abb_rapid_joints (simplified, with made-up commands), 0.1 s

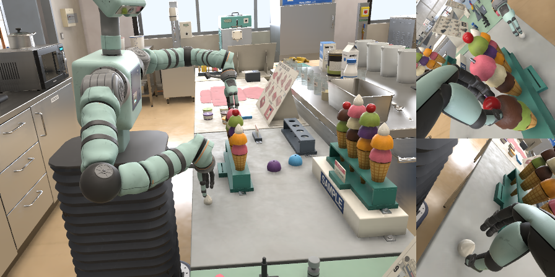R joints 6 63 -22 127 96 -70 -17, 313 -224 852, 0 -1 -100, 26 96 -1, 43, tips 13 11 105, 18 67 106, 3 67 106. L joints 69 66 -59 116 114 -65 3, 432 115 1014, 0 0 -100, -25 97 0, 18, tips 14 -21 104, 18 -52 106, 3 -52 106. Torso joints 274. Base. Camera 317 -1215 1398, 1 94 -35, 100 -3 -6
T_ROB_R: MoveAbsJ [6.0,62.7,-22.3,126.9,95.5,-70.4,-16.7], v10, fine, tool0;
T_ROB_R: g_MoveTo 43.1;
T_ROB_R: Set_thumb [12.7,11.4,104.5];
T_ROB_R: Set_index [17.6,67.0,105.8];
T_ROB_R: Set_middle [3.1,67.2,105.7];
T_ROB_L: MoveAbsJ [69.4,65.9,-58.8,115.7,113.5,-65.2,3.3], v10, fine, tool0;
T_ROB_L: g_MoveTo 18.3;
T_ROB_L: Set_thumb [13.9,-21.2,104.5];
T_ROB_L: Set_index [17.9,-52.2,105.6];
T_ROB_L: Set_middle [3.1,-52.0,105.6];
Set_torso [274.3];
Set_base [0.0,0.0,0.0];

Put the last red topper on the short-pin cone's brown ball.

T_ROB_R: MoveAbsJ [4.6,59.1,-23.0,124.0,93.4,-70.0,-20.0], v150, fine, tool0;
T_ROB_R: g_MoveTo 30.9;
T_ROB_R: Set_thumb [12.7,17.3,104.5];
T_ROB_R: Set_index [17.6,61.1,105.8];
T_ROB_R: Set_middle [3.1,61.3,105.7];
T_ROB_L: MoveAbsJ [69.9,65.9,-59.2,115.2,114.9,-65.4,1.5], v20, fine, tool0;
T_ROB_L: g_MoveTo 17.0;
T_ROB_L: Set_thumb [13.5,-20.7,104.5];
T_ROB_L: Set_index [17.9,-52.3,105.6];
Set_torso [273.3];
Set_base [0.1,0.1,0.0];
